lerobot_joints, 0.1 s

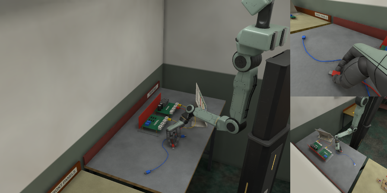R joints 1 -5 92 45 -79 -41, 413 173 21, -34 34 -88, 71 71 -1, 3, tips 19 40 148, 21 72 150, 8 53 80, -13 50 71. Torso joints 765. Base. Camera -627 1315 1221, 67 -57 -48, -66 -75 -1
{"j1.pos": 0.5, "j2.pos": -5.4, "j3.pos": 92.0, "j4.pos": 45.1, "j5.pos": -79.3, "j6.pos": -41.5, "grip.pos": 2, "thumb_x.pos": 19.4, "thumb_y.pos": 40.4, "thumb_z.pos": 148.4, "index_x.pos": 21.3, "index_y.pos": 71.7, "index_z.pos": 149.7, "middle_x.pos": 8.2, "middle_y.pos": 52.7, "middle_z.pos": 79.9, "ring_x.pos": -13.4, "ring_y.pos": 49.5, "ring_z.pos": 70.7, "t1.pos": 764.9, "forward.pos": 0.0, "left.pos": 0.0, "turn_left.pos": 0.0}

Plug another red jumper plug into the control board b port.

{"j1.pos": 0.6, "j2.pos": -4.1, "j3.pos": 92.7, "j4.pos": 44.2, "j5.pos": -82.5, "j6.pos": -38.3, "grip.pos": 0, "thumb_x.pos": 19.8, "thumb_y.pos": 48.4, "thumb_z.pos": 145.9, "index_x.pos": 22.3, "index_y.pos": 63.5, "index_z.pos": 147.2, "middle_x.pos": 8.1, "middle_y.pos": 52.6, "middle_z.pos": 77.7, "ring_x.pos": -13.4, "ring_y.pos": 50.5, "ring_z.pos": 67.7, "t1.pos": 764.9, "forward.pos": 0.0, "left.pos": 0.0, "turn_left.pos": 0.0}
